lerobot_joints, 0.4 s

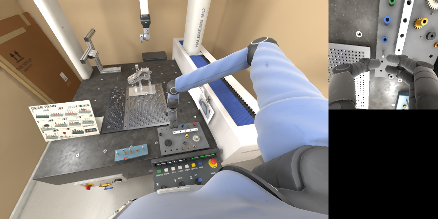R joints 91 42 -122 113 -60 -11 -17, 632 -235 82, 0 0 -100, -100 7 0, 12, tips 0 -18 159, 15 16 160, -15 16 160. Torso joints 922. Base. Camera 133 -30 873, 63 -18 -75, -28 -96 0
{"j1.pos": 91.2, "j2.pos": 41.5, "j3.pos": -122.2, "j4.pos": 113.4, "j5.pos": -60.4, "j6.pos": -11.4, "j7.pos": -17.2, "grip.pos": 8, "thumb_x.pos": 0.0, "thumb_y.pos": -17.8, "thumb_z.pos": 158.5, "index_x.pos": 15.2, "index_y.pos": 16.5, "index_z.pos": 160.1, "middle_x.pos": -15.2, "middle_y.pos": 16.3, "middle_z.pos": 160.3, "t1.pos": 922.1, "forward.pos": 0.0, "left.pos": 0.0, "turn_left.pos": 0.0}

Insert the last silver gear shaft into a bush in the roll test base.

{"j1.pos": 90.9, "j2.pos": 41.5, "j3.pos": -122.3, "j4.pos": 113.4, "j5.pos": -60.2, "j6.pos": -11.9, "j7.pos": -17.2, "grip.pos": 8, "thumb_x.pos": 0.0, "thumb_y.pos": -17.8, "thumb_z.pos": 159.0, "index_x.pos": 15.2, "index_y.pos": 16.0, "index_z.pos": 160.2, "middle_x.pos": -15.2, "middle_y.pos": 16.4, "middle_z.pos": 160.2, "t1.pos": 922.1, "forward.pos": 0.0, "left.pos": 0.0, "turn_left.pos": 0.0}
